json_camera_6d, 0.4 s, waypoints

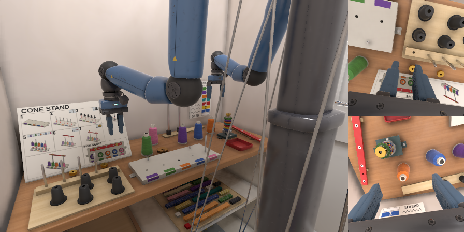R 253 -123 1132, 0 97 25, -85 13 -51, 94. L -226 56 722, 1 97 26, -85 14 -51, 28. Base. Camera 424, 0 -97 -25
{"right": {"position": [0.253, -0.123, 1.132], "rotation": [0.524, 0.214, -0.824, -0.852, 0.135, -0.507], "gripper": 0.094}, "left": {"position": [-0.226, 0.056, 0.722], "rotation": [0.531, 0.215, -0.820, -0.847, 0.144, -0.511], "gripper": 0.028}, "base": [0.000, 0.000, 0.000]}

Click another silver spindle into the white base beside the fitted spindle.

{"right": {"position": [0.253, -0.123, 1.132], "rotation": [0.524, 0.213, -0.825, -0.852, 0.135, -0.507], "gripper": 0.094}, "left": {"position": [-0.299, 0.100, 0.702], "rotation": [0.530, 0.215, -0.820, -0.848, 0.135, -0.513], "gripper": 0.028}, "base": [0.000, 0.000, 0.000]}
